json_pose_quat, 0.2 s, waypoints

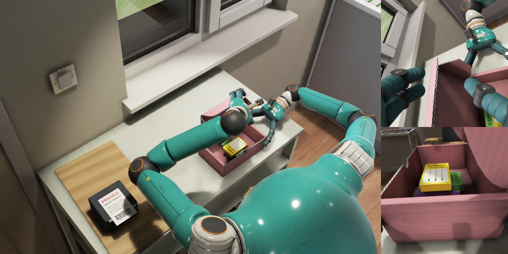R 463 -249 45, -10 95 -31, 99 11 0, 126, tips 0 -76 144, 12 74 145, -12 73 145. L 443 -166 255, 54 -68 -50, -74 -9 -67, 45, tips 0 32 145, 12 -30 147, -12 -31 146. Base. Camera -262 546 1242, 54 -38 -75, -55 -83 2
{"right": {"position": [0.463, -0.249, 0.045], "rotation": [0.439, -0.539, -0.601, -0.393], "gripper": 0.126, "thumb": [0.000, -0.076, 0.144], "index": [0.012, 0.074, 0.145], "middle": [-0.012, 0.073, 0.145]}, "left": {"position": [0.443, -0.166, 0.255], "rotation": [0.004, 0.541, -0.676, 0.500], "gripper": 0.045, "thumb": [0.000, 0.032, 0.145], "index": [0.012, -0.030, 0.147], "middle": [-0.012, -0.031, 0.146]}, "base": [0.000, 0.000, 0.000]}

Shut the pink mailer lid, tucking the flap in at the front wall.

{"right": {"gripper": 0.118, "thumb": [0.000, -0.053, 0.151], "index": [0.012, 0.060, 0.149], "middle": [-0.012, 0.052, 0.151]}, "left": {"position": [0.452, -0.164, 0.266], "rotation": [0.075, 0.568, -0.668, 0.475], "gripper": 0.046, "index": [0.012, -0.031, 0.146]}}
